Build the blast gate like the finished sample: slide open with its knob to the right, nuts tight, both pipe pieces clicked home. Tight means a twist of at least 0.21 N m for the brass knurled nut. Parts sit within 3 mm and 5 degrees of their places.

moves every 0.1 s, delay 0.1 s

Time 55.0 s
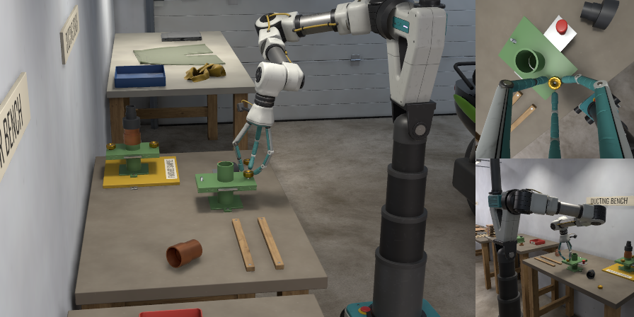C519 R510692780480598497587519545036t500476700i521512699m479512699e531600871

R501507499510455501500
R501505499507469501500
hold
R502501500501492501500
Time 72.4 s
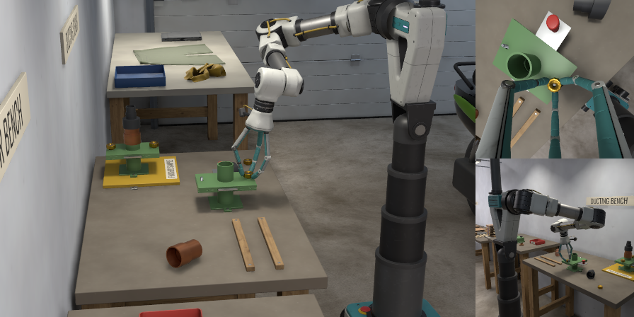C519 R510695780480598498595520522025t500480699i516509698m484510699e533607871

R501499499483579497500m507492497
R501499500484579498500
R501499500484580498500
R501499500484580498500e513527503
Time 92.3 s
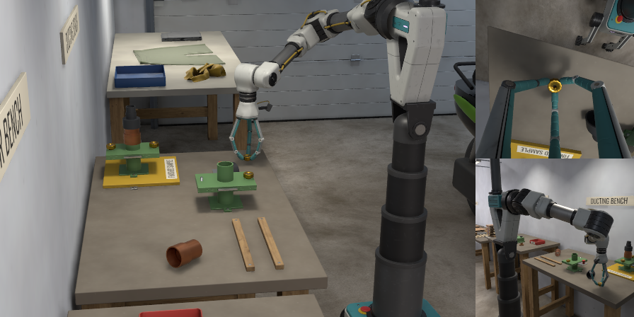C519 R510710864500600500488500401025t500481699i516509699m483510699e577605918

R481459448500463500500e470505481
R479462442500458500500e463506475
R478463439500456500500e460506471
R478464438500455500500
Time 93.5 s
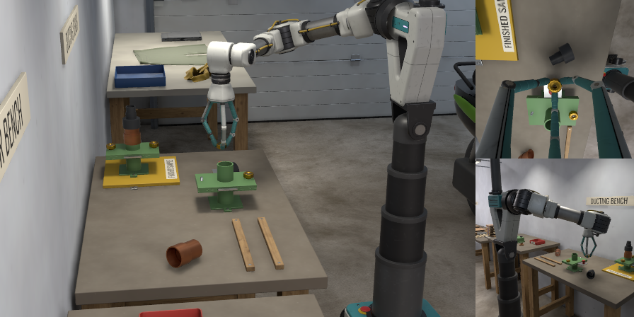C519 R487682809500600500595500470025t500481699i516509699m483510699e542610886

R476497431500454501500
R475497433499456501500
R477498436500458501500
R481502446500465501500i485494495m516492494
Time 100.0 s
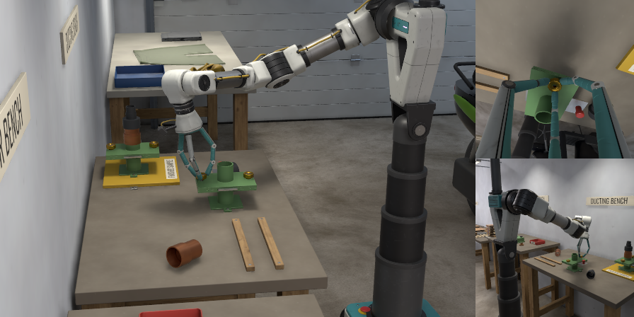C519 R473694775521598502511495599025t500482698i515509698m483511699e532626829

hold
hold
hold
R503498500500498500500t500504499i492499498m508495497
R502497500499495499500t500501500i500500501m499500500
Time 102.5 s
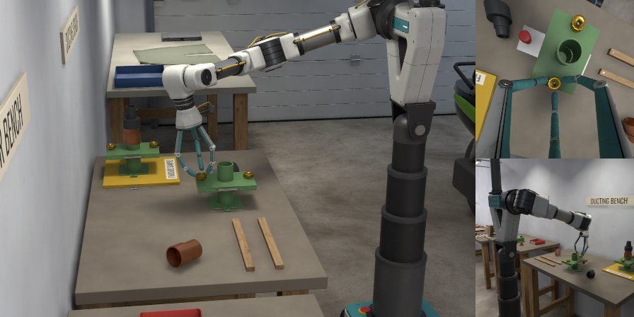C519 R473691775520598502510500400035t500476699i521512699m479512700e527614836

R502498499484424498500
R502499500484424498500
R502499500484424498500
R501499499484424498500e498493497
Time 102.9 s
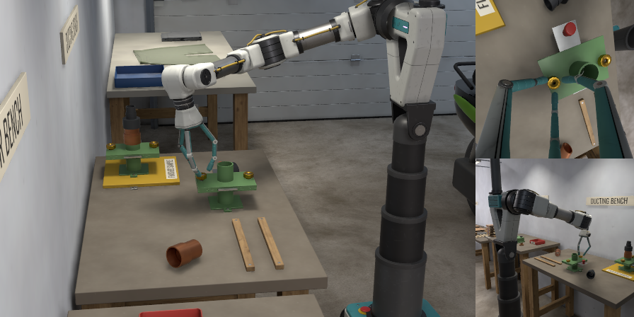C519 R473691776521598502579484441035t500476699i521512699m479512700e527612836

R501501499484424498500
R501503499485426498500
R502506499486432498500
R502507499488441499500
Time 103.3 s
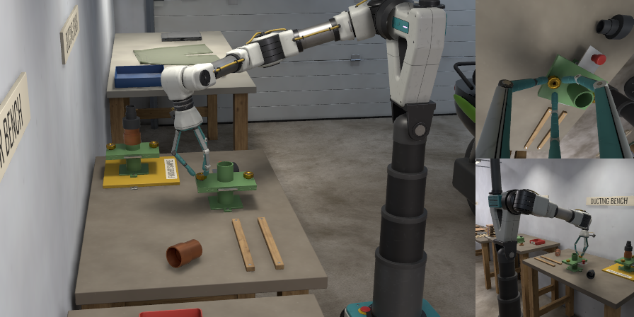C519 R473692775522598503596478519035t500476699i521512699m479512700e526611836

R502507500490455499500
R502505500493469500500
R501503500496483500500
R501501499498492500500
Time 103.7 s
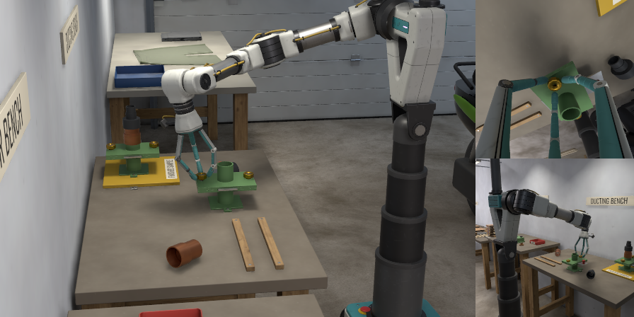C519 R474694776521598503575482563035t500476699i521512699m479512700e526611835

hold
hold
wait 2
R502498500501502500500t500504500i496498500m504497500
R503498500501505500500
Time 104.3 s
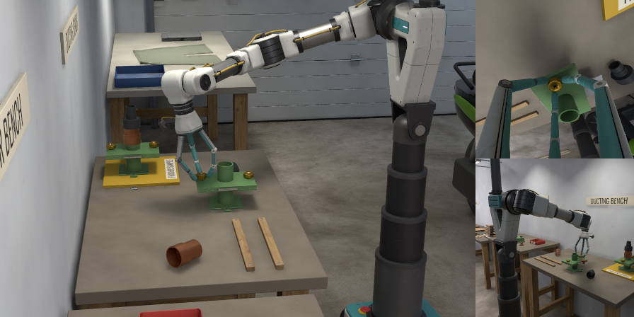C519 R473694775521598503572482567035t500476699i521512699m479512700e526612835

R503498500503515501500m504497500e499498501
R502499500506527501500t500501500m502499499
R502499500510545502500t500505499i493496498m507496498
R502499499513560502500t500510497i488494496m511493496
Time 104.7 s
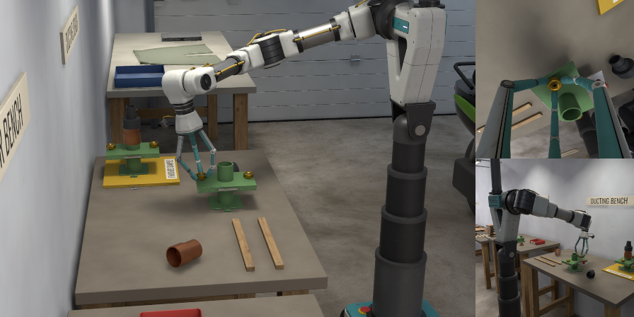C519 R474694776521598502580481557029t500479699i518510699m483510700e526611836

R502499499515571502500t500510497i487494496m512492496
R502499499516576502500t500507498i489497497m508493497e501503498
R502499499517579502500
R502499499517579502500m507492497
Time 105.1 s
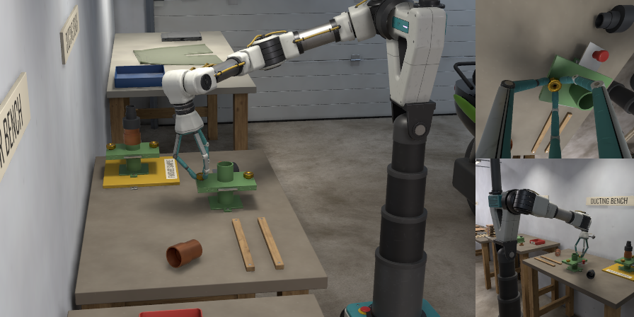C519 R474694776521598502597479490026t500480699i518508699m485510699e527613836

R502499500517580502500
R502498500517579502500
R502498500517579502500e501504497
R502498499517579502500i488497496
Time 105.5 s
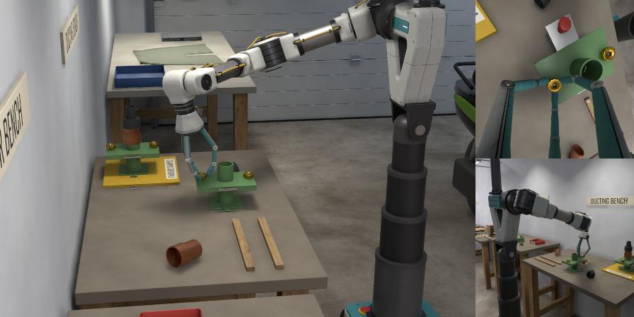C519 R474695776521598502555490417026t500480699i517508700m484510698e527615836

R502499499517580502500
R501499500517580502500
R501499500517580502500t500508498i487498496m508492498
R501499500517580502500m509491497e502506494
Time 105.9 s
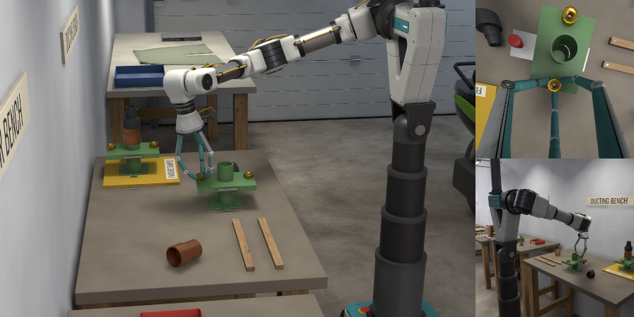C519 R474694775520598502473507404025t500480699i517508699m484510698e528617836

R502500500517580502500t500508497
R502500500517580502500t500509497i487497496m510490497
R502500500517579502500i487497496
R502499500517579501500t500510496i486496495m513489495e503506492
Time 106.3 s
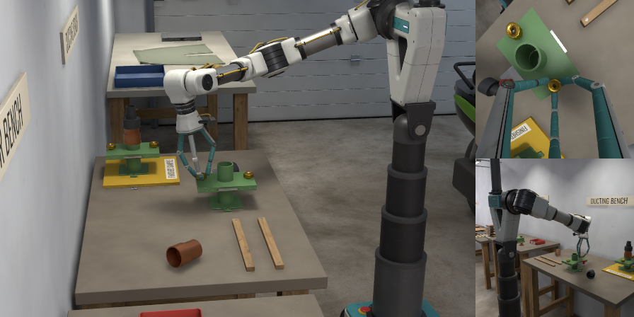C519 R474694775520598502410519460025t500480699i516509699m483509699e529619835

R502500501517579501500t500510497
R502499501517580502500
R502499501517580502500
R502499501517580502500e504508491
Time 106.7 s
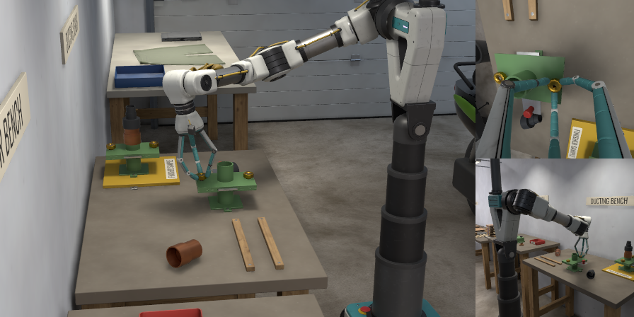C519 R473695775520598503412517544025t500481698i515509697m482509699e530622833

R503499500517580502500
R503500500517578501500
R503500500515571501500
R503500500513560501500e503505490
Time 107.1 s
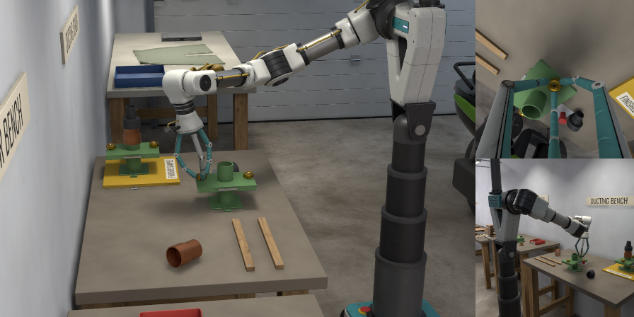C519 R473694775520598503477502597025t500481698i515509697m482509699e532625831

R503500499510545501500i487495497m515490494
R503500499507531500500
R503500499505518500500
hold
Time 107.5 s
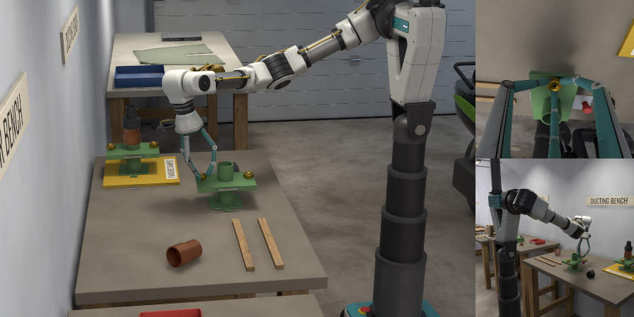C519 R473694776520598502533491594025t500482698i515509698m482509699e533627829

hold
hold
hold
hold
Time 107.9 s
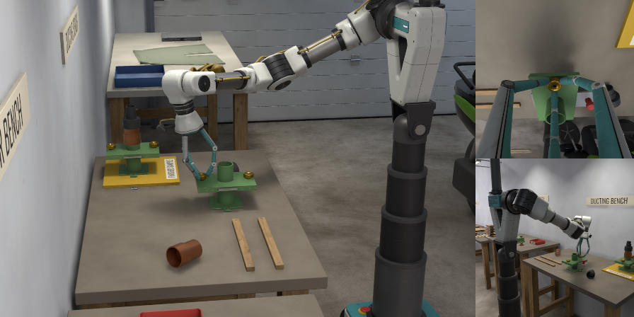C519 R473694776520598503540489591025t500482698i515509698m482510699e533627828

R503499499500498499500t500504499i493498498m508494497
R503498499499495499500t500499500i500500501m500500499
R503495499497487499500i501500500m499501500
R502493499495477499500t500499500i501501500m499501500
R502490499492460499500t500499500i501501499m498501500
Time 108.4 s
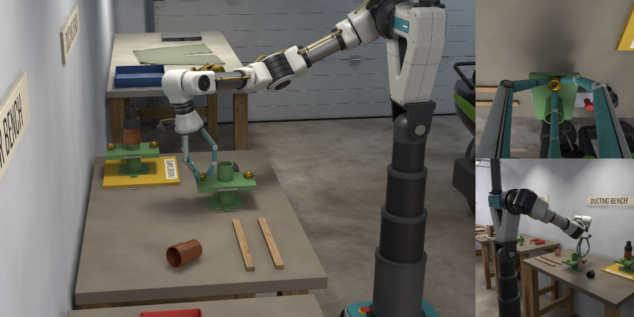C519 R473694776521598503534490594028t500480698i517510699m481510699e533627828

R502489499489444498500
R501491499486433498500e492486507
R501494499485428498500i501501500m499501500e492486508
R501497500484427498500t500498501i502501501e493487508
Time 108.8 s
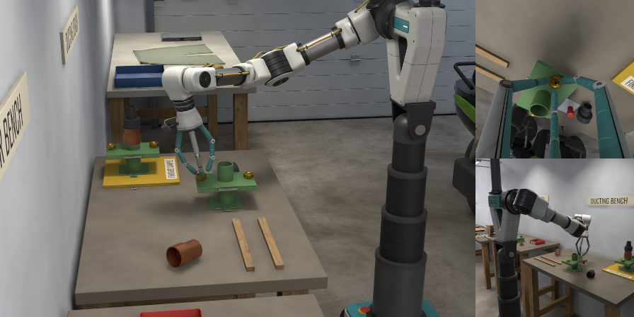C519 R474692775521598503486500599031t500479698i518511698m480511699e532624830

R501497500484426498500i502501501
R502499499484426498500t500497501i502501501
R502499499484425498500
R501499499484425498500
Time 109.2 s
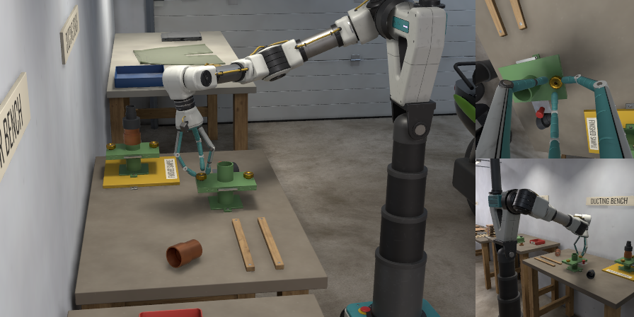C519 R474691775520598503420515558034t500477699i520512699m479512699e530621833

R502499500484425498500e494489505
R502498500485425498500
R502498499485426498500
R501498499485426498500
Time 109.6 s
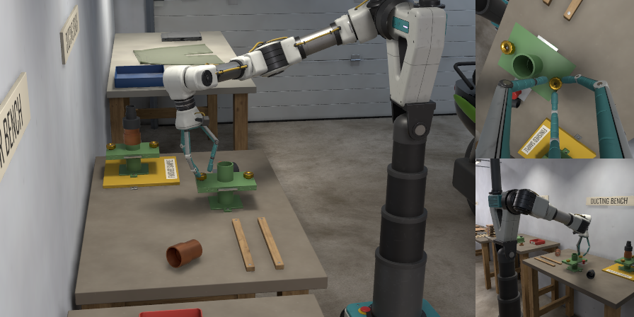C519 R474691775520598503407520469035t500476699i520512699m479512699e529618835

R501499500484426498500
R501499500484425498500
R501499500484425498500
R501498499485425498500e497491499
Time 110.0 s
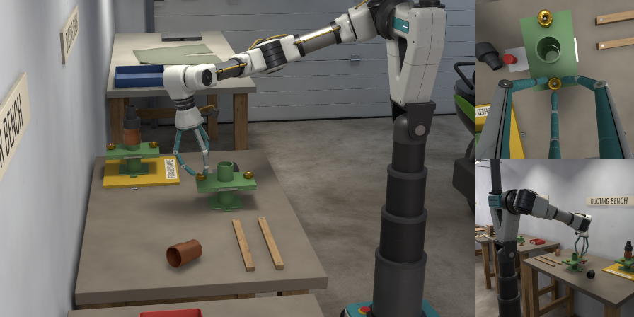C519 R473691775520598502459510409035t500476699i520512699m479512699e528616836

R502499499485425498500
R502499499485425498500
R501499499484426498500
R501498499484426498500
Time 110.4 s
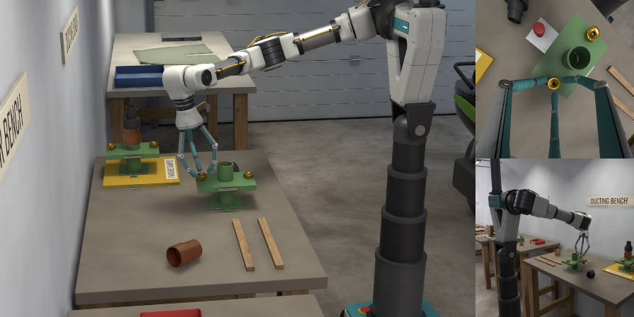C519 R474691775521598502538494407035t500476699i520512699m479512699e527614836

R501498499484426498500e498492498
R502499499485425498500
R502499500485425498500
R502501499484425498500
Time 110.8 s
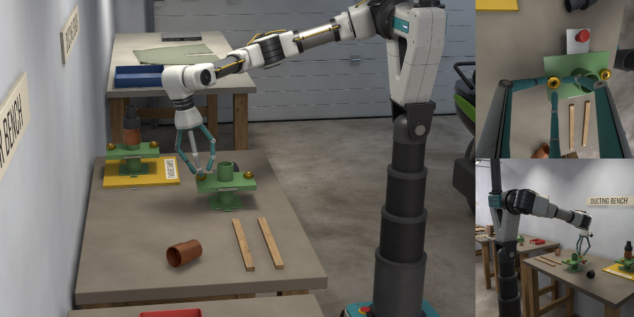C519 R474691775521598502592481465035t500476699i520512699m479512699e527612836

R501503499484426498500
R501506499486433498500
R501507499488441499500e499498496
R502506499491456499500
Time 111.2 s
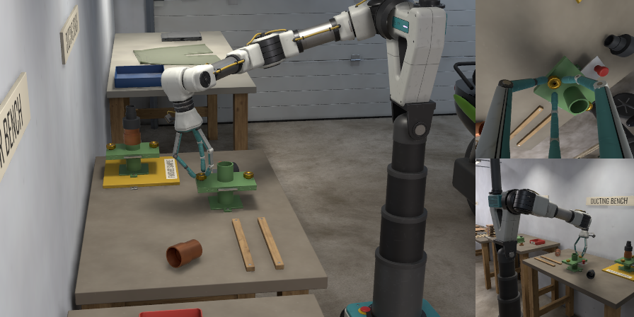C519 R474693775522598503589479541035t500476699i520512699m479512699e526611835

R502505500493469500500
R501503500496483500500
hold
hold
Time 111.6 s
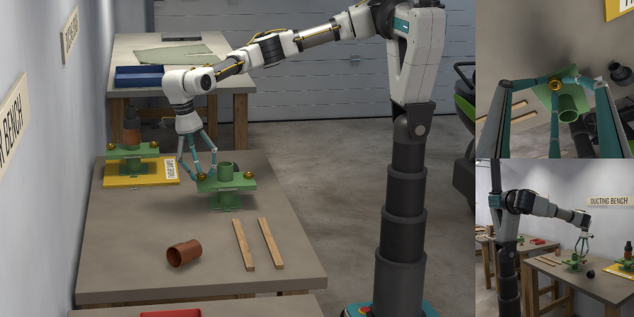C519 R474695775521598503570483570035t500476699i520512699m479512699e526611835

R502499499500499500500
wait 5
R502499500
hold
hold
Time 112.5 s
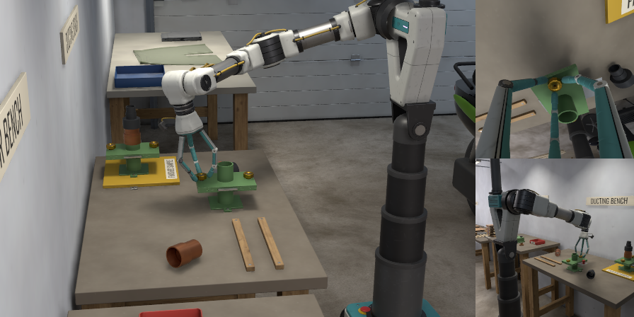C519 R474695775521598503568483571035t500476699i520512699m479512699e526611835

hold
R502499500500502500500t500502500i498499500m502499500
R503499500501505500500t500504500i497498500m504498500
R503498500503515500500t500504500i497498500
R502498499506527501500t500504500i497498500m504498500
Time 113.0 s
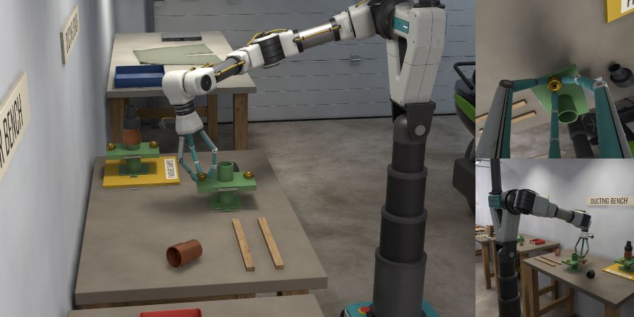C519 R474695776521598503570483570031t500478699i519511699m481511699e526611836

R502498499509543501500t500503499i497498499m503498499
R502499500512557502500t500507497i492495497m508495497
R502499500514567502500t500508497i490495496m509495496e501503499
R502499500516572502500t500509497i489495496m509495497
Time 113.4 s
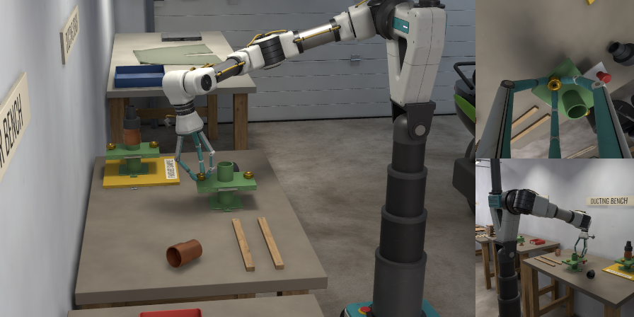C519 R474695775521598502591479537027t500479699i518510699m484509699e527612836

R502498501516574502500t500511497i488494496m510495497
R502498501516574502500t500512497i486493496m511494497
R502498501516574502500t500513497i485492495m512493496
R503498501516574502500m513493496e500504497
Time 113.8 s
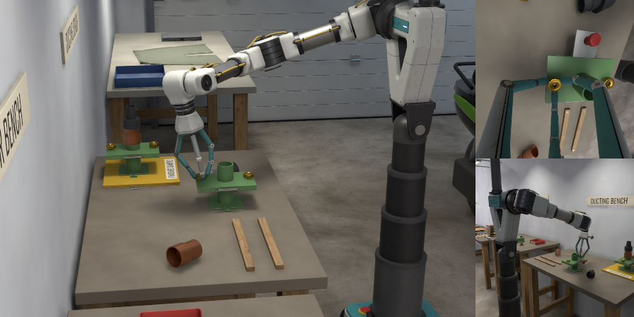C519 R474695775521598502590482459025t500480699i517509699m485509698e527614836

R503499501516574501500
R503499501516574501500i485491494
R504499501516574501500
R504499500516574501500
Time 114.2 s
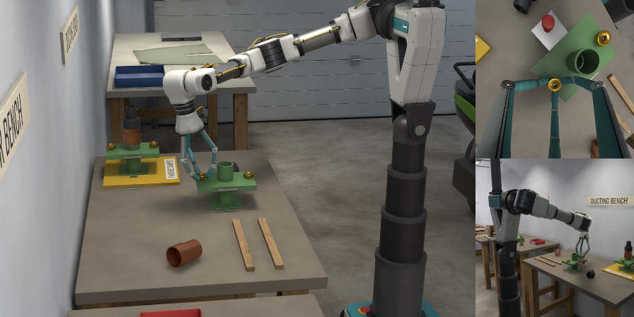C519 R473695775520598501542493410025t500480699i517510699m485509698e528616836

R504499500517574501500e503505494
R504499499516575501500e502504494
R504499499516575501500e502505494
R504499499516575501500e502506493
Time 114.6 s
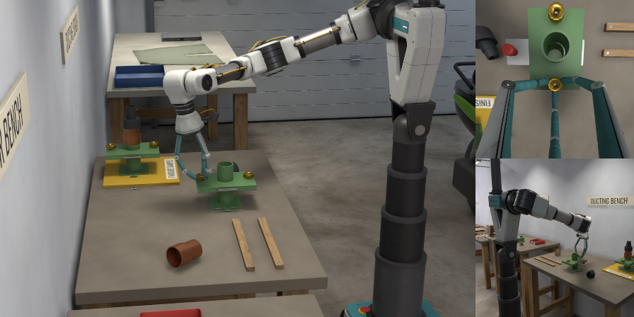C519 R473695776520598502455511411025t500481699i517510699m485510698e529618836

R504499499516574501500e503507492
R504499499516574501500e502507491
R504499498516574501500
R503500498516574501500
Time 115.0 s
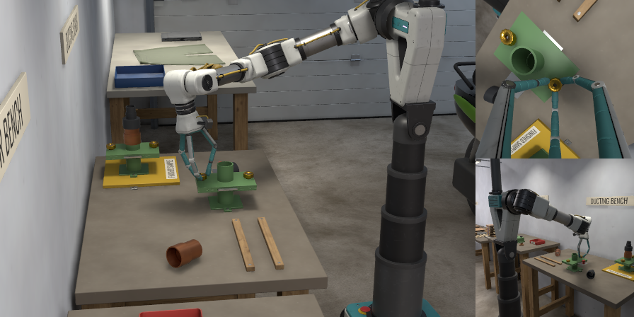C519 R474695776520598502409519464025t500481699i517510699m485510698e529620835

R503500498516574501500
R503500499516574502500
R503500499516574502500e504508492
R503500499516574502500
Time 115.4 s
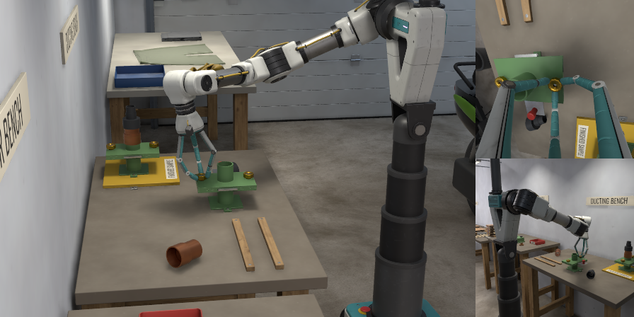C519 R474695776520598503416516552025t500481699i516510698m484510699e531623833

R502500499516574501500
R502500499516573501500t500510497i485493496m514492495
R502500499515568501500e504506489
R502501499513559501500
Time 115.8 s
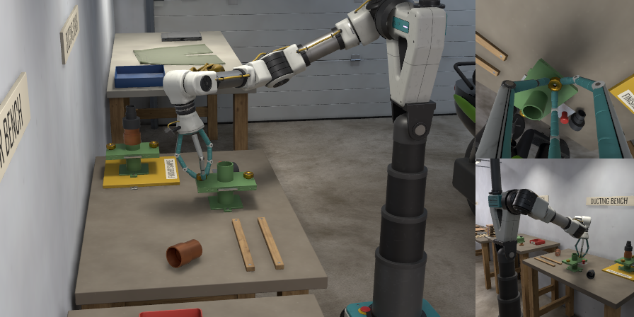C519 R474695776520598503479502598025t500481699i516510698m484509699e532626830

R503500500510545501500
R503500500507531500500m515492494
R503500500504517500500
hold
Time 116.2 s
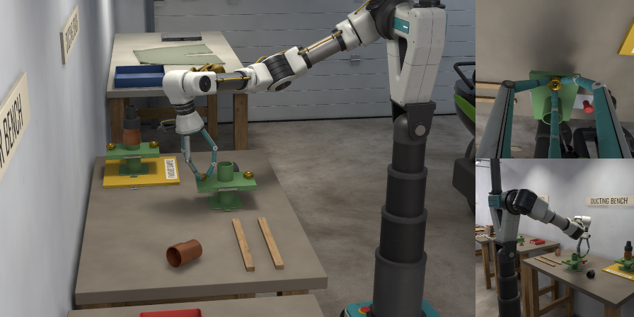C519 R474695775521598503534490594025t500482698i517510698m484509700e533628828

R502501500501503500500
hold
hold
Ri484493495m515493494
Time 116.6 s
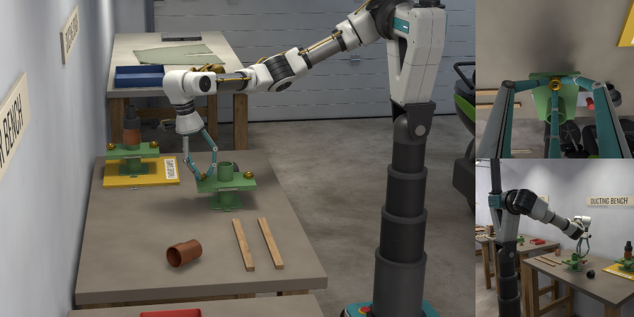C519 R474695775520598503541489591025t500482698i517510698m484509700e533628828

Rt500507498i488495496m512495495
R502500501500498499500t500502500i496498499m504498499
R501498501499495499500t500499500i501500500m499500500
R501496501498487499500t500499500
R501493500496477499500t500499500i502501500m498501500
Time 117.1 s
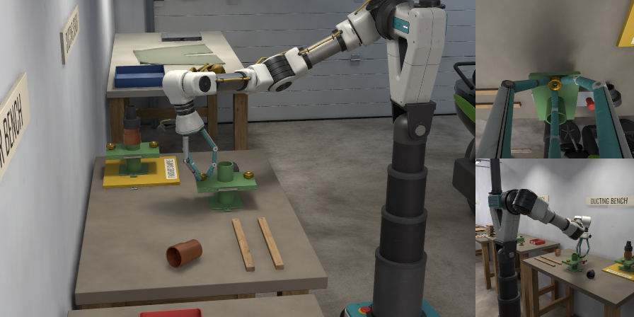C519 R474695775521598503540489591027t500481699i518510699m483510700e533628828

R501490500492460499500t500498500i502501500m498502500
R501489499488445499500e492486507
R501491499486433498500i499500500
R501494499485428498500i500500501m498501500
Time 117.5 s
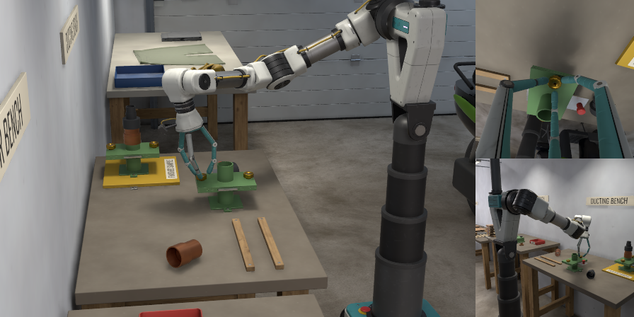C519 R474693776521598503505496600032t500478699i520512699m481511700e532626829

R502497500485426498500t500499500
R502498500484426498500t500498501i501501501
R502498499484425498500
R502499499484425497500i501500500e495488505
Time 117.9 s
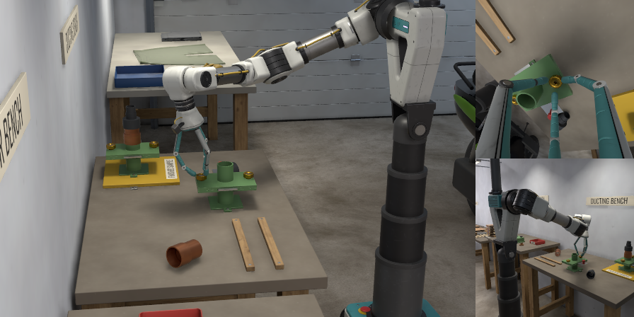C519 R474692776520598503433511574034t500477699i520512700m479512700e531623832

R501499499484425498500
R501498500484425498500
R501499500484425498500
R502499499484425498500
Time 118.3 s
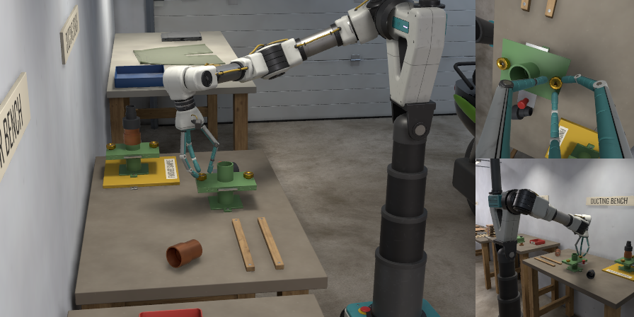C519 R474692776520598503402520500036t500476700i521512700m479512700e529620834

R501498499485425498500
R501498499485425498500e496489501
R501499500485425498500
R501499500484425498500
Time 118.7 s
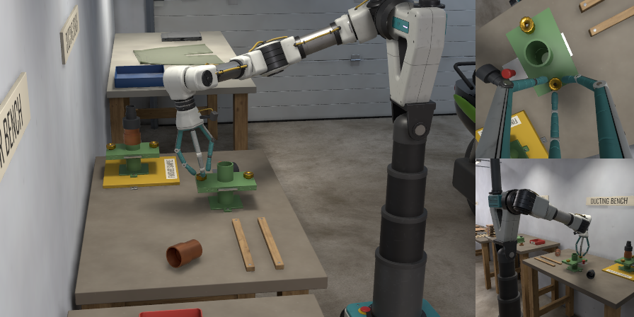C519 R474692776520598502434515426036t500476700i521512700m479512700e528617835

R501499500484425498500
R502499499484425498500
R502499499484425498500
R502499499485425498500e497491498
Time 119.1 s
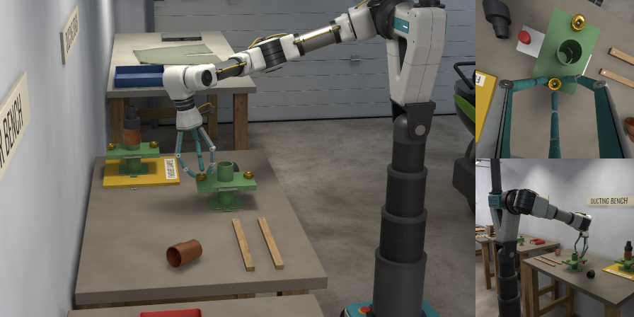C519 R474692776520598502509500400036t500476700i521512700m479512700e528615836

R501498499485425498500
R501498499485425498500
R501498499484425498500
R502499499484425498500
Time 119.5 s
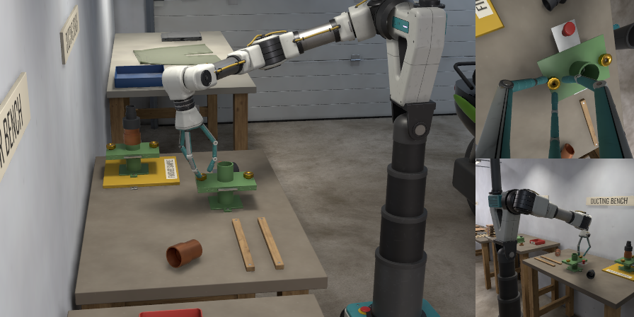C519 R474692776521598502578485439036t500476700i521512700m479512700e527613836

R502501499484425498500
R502504500484426498500e498496497
R501506499486432498500
R501506499488441499500
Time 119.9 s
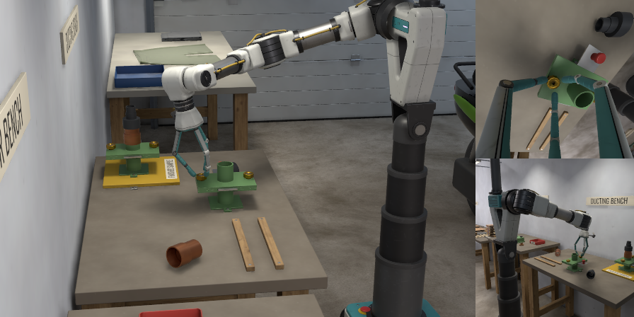C519 R474692776521598502596478517036t500476700i521512700m479512700e526612836

R501506499491456499500
R502505500493470499500
R502503500496483500500
hold
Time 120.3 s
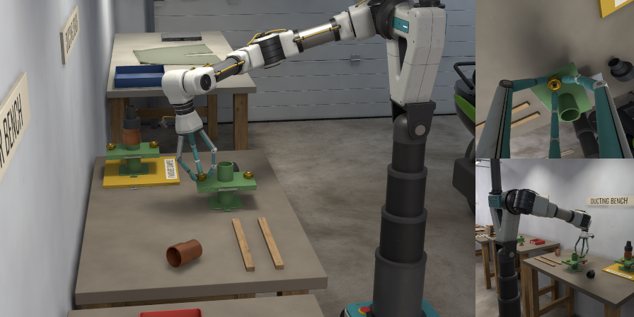C519 R474695776521598503573482566036t500476700i521512700m479512700e526611835

hold
R501499499500499500500
hold
hold
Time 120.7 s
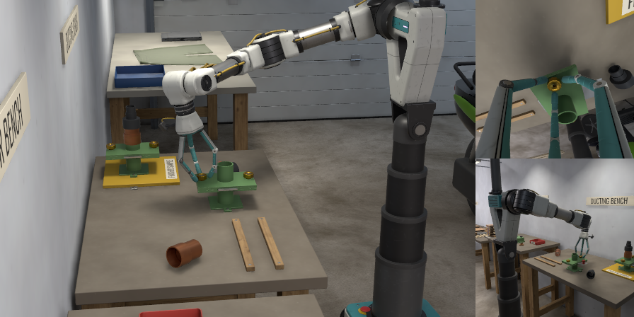C519 R474695776521598503568483572036t500476700i521512700m479512700e526612836

hold
R502498500500502500500t500503500i497499500m503498500
R503499500501505500500t500506500i495498500m505497500
R503499500503515501500i495497500
